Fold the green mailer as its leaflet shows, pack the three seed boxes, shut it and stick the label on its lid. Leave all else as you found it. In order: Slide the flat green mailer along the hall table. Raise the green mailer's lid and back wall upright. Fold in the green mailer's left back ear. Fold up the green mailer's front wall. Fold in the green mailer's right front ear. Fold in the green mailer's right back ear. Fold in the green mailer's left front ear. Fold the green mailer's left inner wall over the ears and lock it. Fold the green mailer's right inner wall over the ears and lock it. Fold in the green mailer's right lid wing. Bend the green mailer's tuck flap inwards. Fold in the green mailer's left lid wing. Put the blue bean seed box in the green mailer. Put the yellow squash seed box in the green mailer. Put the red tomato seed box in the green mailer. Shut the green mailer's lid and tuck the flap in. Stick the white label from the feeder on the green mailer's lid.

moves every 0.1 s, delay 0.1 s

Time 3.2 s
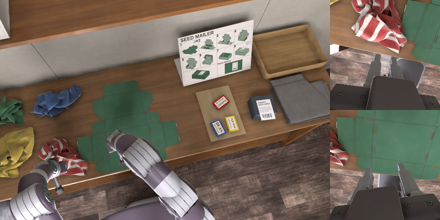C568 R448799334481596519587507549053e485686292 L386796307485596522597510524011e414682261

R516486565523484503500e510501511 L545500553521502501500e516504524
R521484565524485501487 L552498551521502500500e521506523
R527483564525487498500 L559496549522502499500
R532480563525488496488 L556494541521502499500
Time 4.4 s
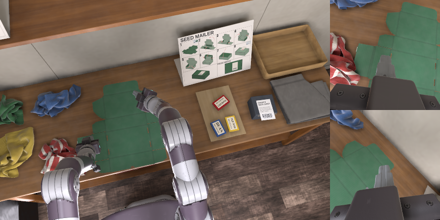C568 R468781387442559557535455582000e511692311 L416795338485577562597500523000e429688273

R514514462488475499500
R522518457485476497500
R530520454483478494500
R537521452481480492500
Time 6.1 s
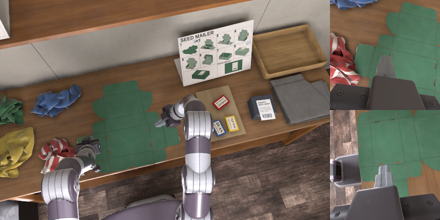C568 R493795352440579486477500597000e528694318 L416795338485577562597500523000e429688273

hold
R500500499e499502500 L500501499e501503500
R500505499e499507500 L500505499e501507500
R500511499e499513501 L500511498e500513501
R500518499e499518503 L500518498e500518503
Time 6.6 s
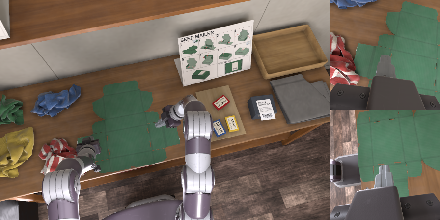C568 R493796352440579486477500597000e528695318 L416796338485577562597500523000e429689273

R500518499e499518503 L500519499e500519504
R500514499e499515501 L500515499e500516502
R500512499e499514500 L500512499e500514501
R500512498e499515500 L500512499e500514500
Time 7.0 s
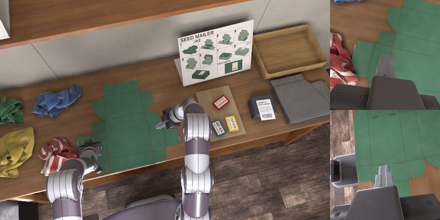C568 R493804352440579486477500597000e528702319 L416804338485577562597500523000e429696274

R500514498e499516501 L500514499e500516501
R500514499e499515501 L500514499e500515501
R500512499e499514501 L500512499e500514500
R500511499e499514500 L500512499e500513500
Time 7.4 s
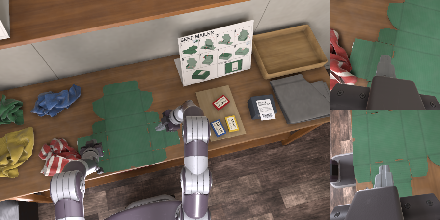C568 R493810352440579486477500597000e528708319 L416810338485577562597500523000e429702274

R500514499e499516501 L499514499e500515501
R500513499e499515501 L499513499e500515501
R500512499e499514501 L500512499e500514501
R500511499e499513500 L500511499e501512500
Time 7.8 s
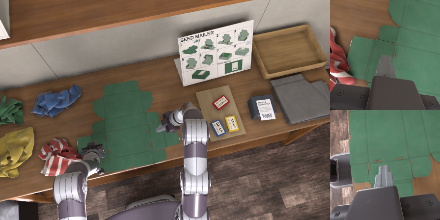C568 R493816352440579486477500597000e528714319 L416816338485577562597500523000e429708274

R500513499e499515501 L500513499e501514501
R500512499e499514500 L500512499e501514500
R500513499e499515500 L500513499e501514500
R500513499e499515500 L500514499e500515500
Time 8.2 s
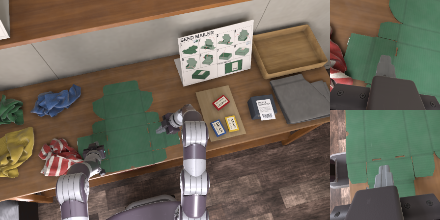C568 R493822352440579486477500597000e528719319 L416821338485577562597500523000e429713273

R500514499e499515501 L500514499e500515501
R500513499e499514501 L500512499e500514501
R500512499e499514501 L500511499e500513501
R500511499e499513500 L500511499e500513500
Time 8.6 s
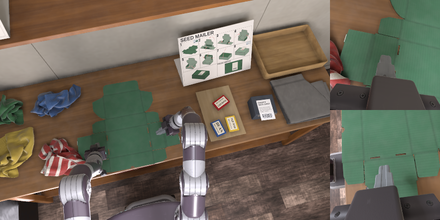C568 R493828352440579486477500597000e528725319 L416827338485577562597500523000e429719273

R500511499e499514500 L500512499e500514501
R500510499e499513499 L500511499e501513499
R500506499e499510498 L500506499e501510497
L500501499e500504498
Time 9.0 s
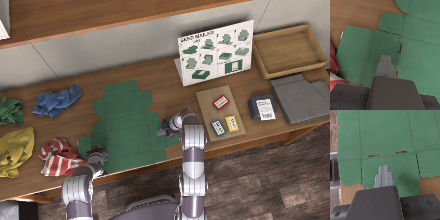C568 R493832352440579486477500597000e528730319 L416832338485577562597500523000e429725273

hold
hold
Re499502501 Le500501501
hold
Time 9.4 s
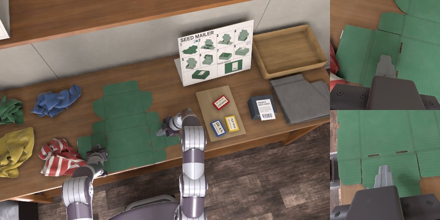C568 R494833351440579486477500597000e528731318 L416832338485577562597500523000e429726272

hold
R498506499 L499506499
R497513498 L498513499
R496516498 L497516499
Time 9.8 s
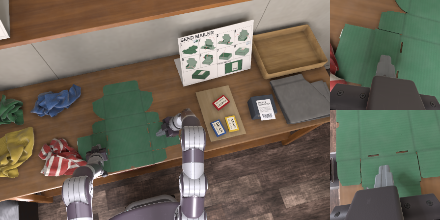C568 R493834351440579486477500597000e528732318 L416834338485577562597500523000e429726273

R496514499 L497515499
R497511499500501499500 L498511498501500500500
R499507498 L499507499
R500504498500500500500 L500505499
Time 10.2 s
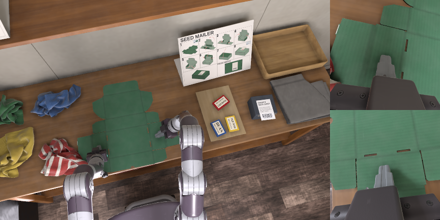C568 R492840351440579486478500597000e527736321 L415840338485576563597500523000e427731276

R500504499 L500506499
hold
hold
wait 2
R509503499 L509505496
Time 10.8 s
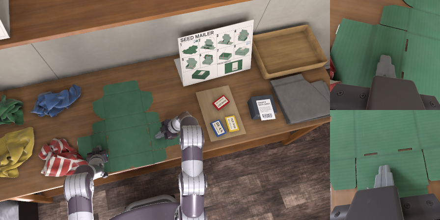C568 R492841351440579486477500597000e527738321 L415840338485576564597500523000e427732277

R518504497 L519504493
R528504495 L528504490
R534504494 L534505489
R538504493 L538505489
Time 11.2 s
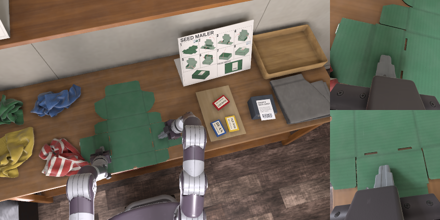C568 R496841350439578486477500597000e531738321 L419840337484575564597500523000e432731276

R539504492 L539505488
R538505492 L538504488
R535505493 L536505489
R531505493 L531505491
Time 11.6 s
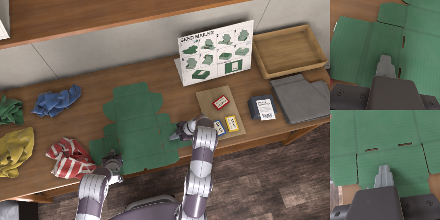C568 R512841348439578487478499597000e541738320 L435840332484575564597501524000e442731276

R526505494 L526505492
R516505496 L517505495
hold
hold
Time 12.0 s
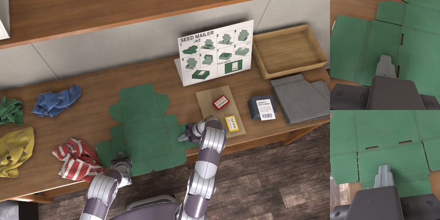C568 R522841346438578487478499597000e547738319 L445840329484575564597501524000e449730275

hold
hold
R502497499 L502497499
R502491497501500499510 L501490501499500498500
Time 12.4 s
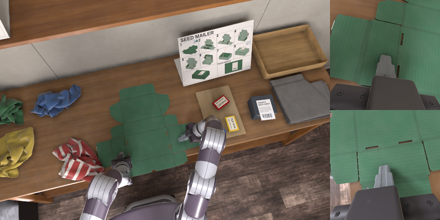C568 R522841346439578486477499597000e547738319 L445840329485576564597500523000e449730275

R499488489510499503507 L492484513502500489500
R496490478520497506500 L481484523504501480500
R495492471525497507506 L474485527505501476500
R496493471525497508500 L473486528504500476500
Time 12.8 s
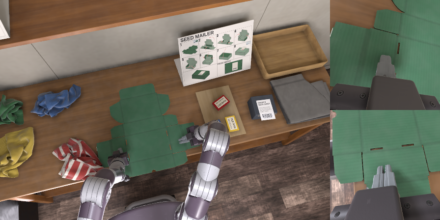C568 R522838342436576496476485596004e549732314 L443835335496576565596485522000e441728271

R497494472525497509504 L475487529502501476500
R497494471528496509500 L477492533498502474500
R496493468530496509505 L479498534494504472500
R495492466531496510500e539521488 L482504533489506473500e474510522
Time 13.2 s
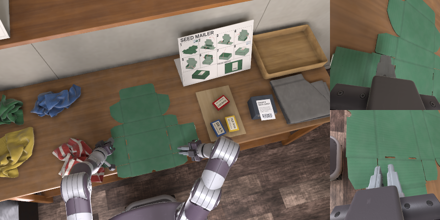C568 R520835330426564522478447582014e556730305 L432830348524570567585452520000e424728278

R495492466531496511505 L484508531486507475500
R496495468532495511500 L486511531484508476500
R495499472531495510505 L487513529483508477500
R494503476528496510500 L488512527484508479500
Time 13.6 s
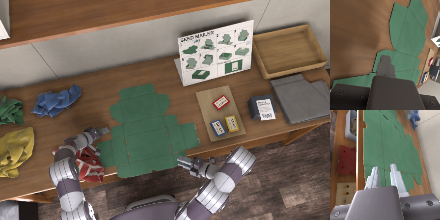C568 R519832316417537542485414548024e573742298 L425833363555567550565428525000e409742292

R495505479526496509503 L489510525486507481500e481574523
R496516481523497508500 L494507516490505487500
R497532485519497507500 L498503506495502494500
R498531489512498504500 L501498501500500498500
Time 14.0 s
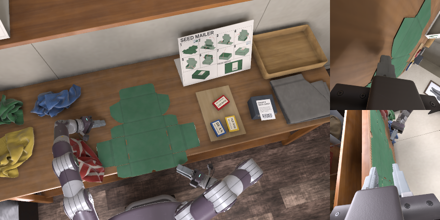C568 R517835308412509547496401511032e584764291 L420838372576559529548420536000e401769301

R499516494
hold
hold
R499500500500500500500
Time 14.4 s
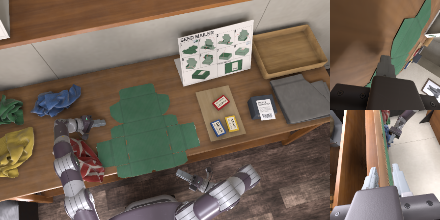C568 R516843305411500546500400500032e586778289 L420837373576558529547420536000e401771302

hold
R498500500 L500494498501500501510
R489499504 L497474492503499504506
R480499509 L494457482507497509507
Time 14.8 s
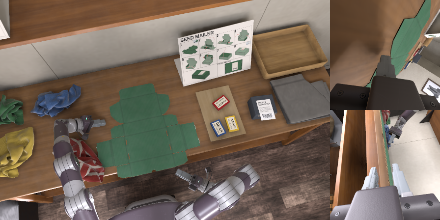C568 R516843306411500546500400500032e586778290 L420837373576558529548419535003e401769301

R476499511 L489456469513495517500
R476499511e476504530 L485463458517495524507
R476499511 L483468451517495527500
R478499510500501500468 L482471449515495528512
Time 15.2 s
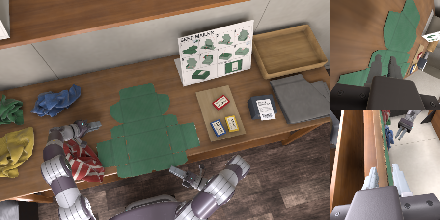C568 R507843310411500546500400500032e577780301 L416821362559566545563426526017e404736290

R487499506 L479476447510497529500
L477480444504499529515
R499500499500500500500 L475485441496501529500
R500500499 L473489440491501529516
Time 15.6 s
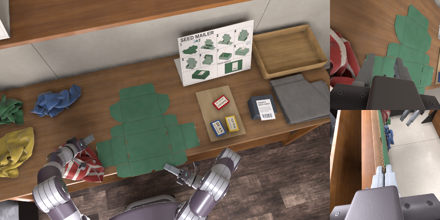C568 R501843313412500547500400500007e569780307 L407810340527575560586454520044e413713267

L471490441488502529500
L473491446488502526500
L483495467492501516500
L493499488
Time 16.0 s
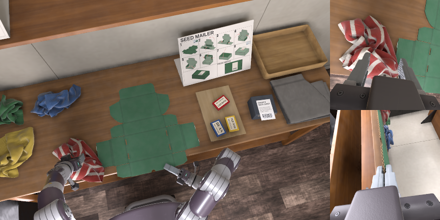C568 R501843313411500546500400500006e569780307 L396805315495587549597494521060e422702250

hold
hold
L500501499500500501500
L500500499500500501503
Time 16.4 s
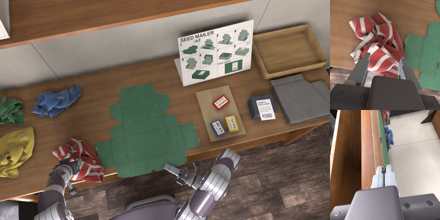C568 R501843313411500546500400500006e569780307 L394805313491588546598499521060e422700249

L500509501502500500500
L499524504504500500500
L498534506506500501500
L498539507507500502500
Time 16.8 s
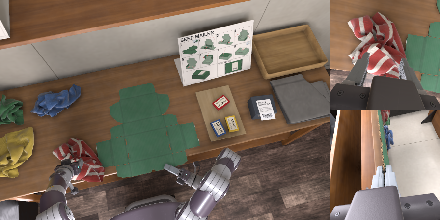C568 R501843313411500546500400500006e569780307 L394810314490587549598499521063e422705250

L498537506506500502500e497536506
L499529505503500501503
L498523505
L498521505
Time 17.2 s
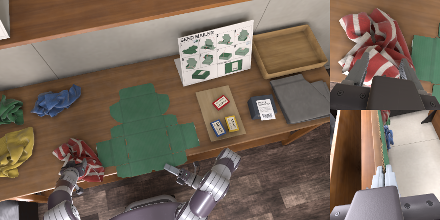C568 R501843313411500546500400500006e569780307 L393825317488583554598500521066e421720252

L499521505501500500497e495517512
L499521505
L498517504
L499509501
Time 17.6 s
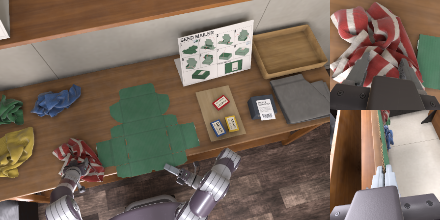C568 R501843313411500546500400500006e569780307 L393833319489583555598499521063e418728257

hold
L500499500
L500500500500500500503
L500500500500500500490
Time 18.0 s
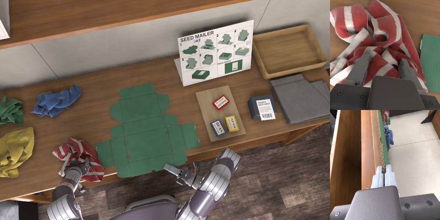C568 R501843313411500546500400500006e569780307 L393837320488583555598500521063e418730257

L500500500500499500490
L500499500500500500490
L500499500500500500490
L499500499500500500490
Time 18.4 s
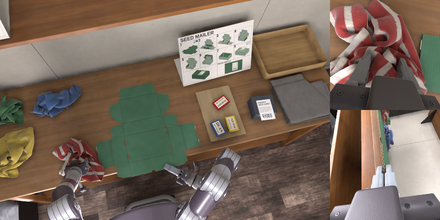C568 R501843313411500546500400500006e569780307 L393837320488583555598500522056e418730257

L499500499500500500490
L500500500500500500490
L500500500500500500490
L500499500500500500490
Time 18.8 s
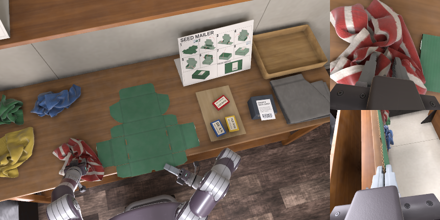C568 R501843313411500546500400500006e569780307 L393837320488583555598499521036e418730257

L500499499500500500490
L500500499500500500490
L499500500500500500490
L499500500500500500492
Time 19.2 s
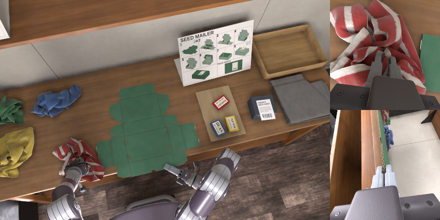C568 R501843313411500546500400500006e569780307 L393837320488583555598500521017e418730257

L500500500500500500492
L500499499500500500492
hold
hold
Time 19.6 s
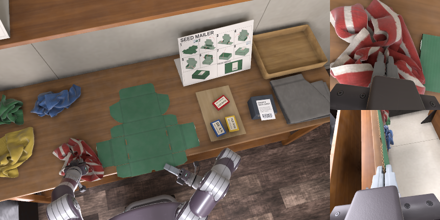C568 R501843313411500546500400500006e569780307 L393837320488583555598500521006e418730257

L500500500
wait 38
L499501500
hold
hold
hold
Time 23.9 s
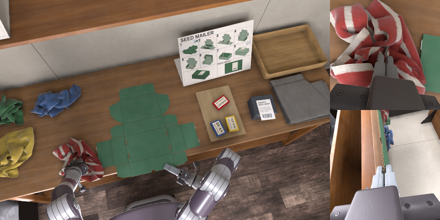C568 R501843313411500546500400500006e569780307 L392837320488583555598500521006e418730258

L500500500
hold
L496497501
L488491502
L481490503
L476493504
L475498504
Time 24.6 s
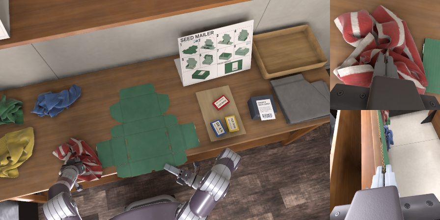C568 R501843313411500546500400500006e569780307 L388834321489583555598499521005e415727259

L474499505
L473500505
L473500505
L474500505
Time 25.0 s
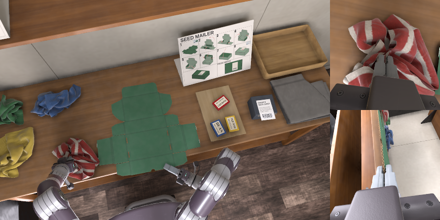C568 R501843313411500546500400500006e569780307 L379834323489583555598499521006e406727264

L474500505
L477499504
L488500502501499501495
hold
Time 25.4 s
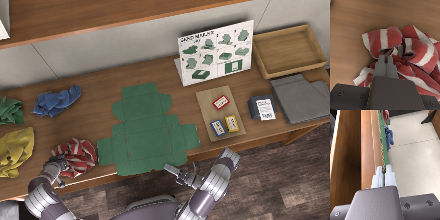C568 R501843313411500546500400500006e569780307 L367835325489583554598499521005e399728266

L500499499500500501500
L500498499
hold
hold
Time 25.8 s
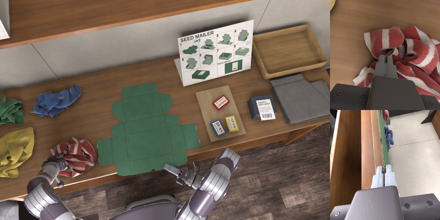C568 R501843313411500546500400500006e569780307 L367835325488583555598500521003e399729266

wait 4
L501498500
hold
L500499499
hold
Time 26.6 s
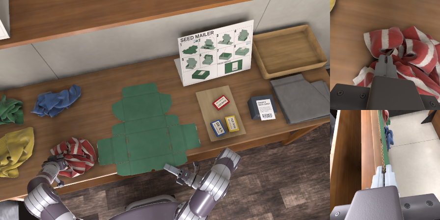C568 R501843313411500546500400500006e569780307 L367834325488583555598500521003e399728266

hold
hold
L500499500500500500532
hold
hold
